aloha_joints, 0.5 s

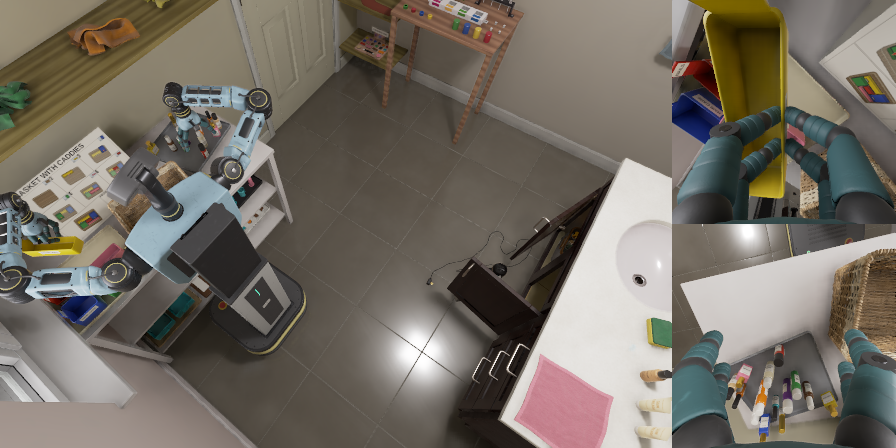R joints 142 78 -126 119 -71 100 141, 372 -326 1033, -6 1 -100, 20 98 0, 112, tips 19 -66 131, 19 66 131, -19 66 131, -19 -66 131. L joints 107 50 -104 83 -82 95 -20, 525 310 989, -5 8 -100, 61 -78 -10, 0, tips 19 6 130, 19 -7 130, -19 -6 130, -19 6 130. Torso joints 663. Base. Camera -699 122 2210, 28 -34 -90, -81 -59 -3
[1.864, 0.874, -1.813, 1.450, -1.427, 1.665, -0.355, 0.00, 0.019, 0.006, 0.130, 0.019, -0.007, 0.130, -0.019, -0.006, 0.130, -0.019, 0.006, 0.130, 2.477, 1.354, -2.207, 2.085, -1.244, 1.744, 2.469, 1.00, 0.019, -0.066, 0.131, 0.019, 0.066, 0.131, -0.019, 0.066, 0.131, -0.019, -0.066, 0.131, 0.663, 0.000, 0.000, 0.000]

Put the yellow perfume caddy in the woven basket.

[1.853, 0.790, -1.753, 1.662, -1.450, 1.632, -0.838, 0.00, 0.019, -0.018, 0.115, 0.019, 0.029, 0.101, -0.019, 0.029, 0.103, -0.019, -0.029, 0.103, 2.477, 1.355, -2.207, 2.086, -1.245, 1.744, 2.469, 1.00, 0.019, -0.066, 0.131, 0.019, 0.066, 0.131, -0.019, 0.066, 0.131, -0.019, -0.066, 0.131, 0.663, 0.000, 0.000, 0.000]
